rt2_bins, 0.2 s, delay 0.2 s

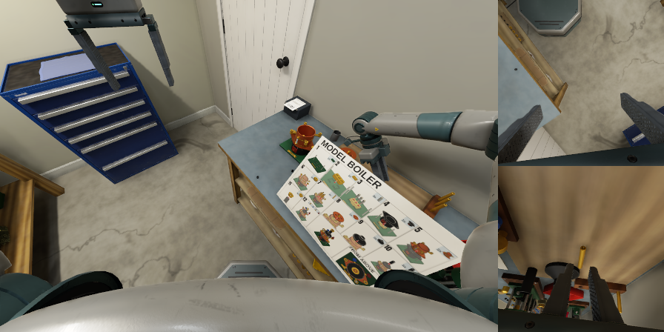R 488 -559 71, -53 -46 -71, 64 -77 2, 25. L 567 276 442, 0 0 -100, -16 99 0, 128. Base. Camera 130 -1 662, 59 0 -81, 0 -100 0

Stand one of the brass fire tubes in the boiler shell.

0 127 127 126 128 128 128 205 128 128 128 128 128 128 0 128 128 128
